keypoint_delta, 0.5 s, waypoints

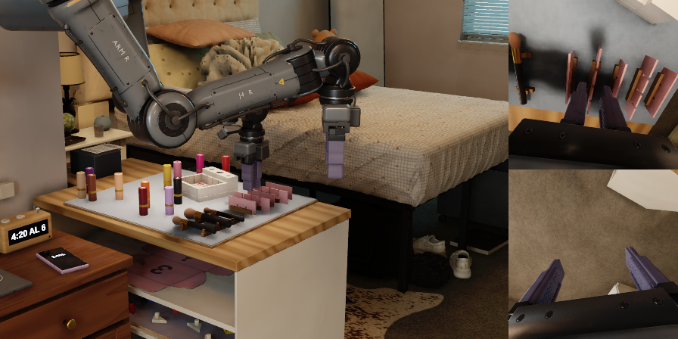R 155 382 1425, 0 100 0, 5 0 100, 94. L -4 586 1974, 0 100 0, 61 0 79, 23. Base. Camera 1460, 0 27 96, 100 0 0

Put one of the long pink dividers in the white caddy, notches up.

L500530500500500500500500500 B500500500
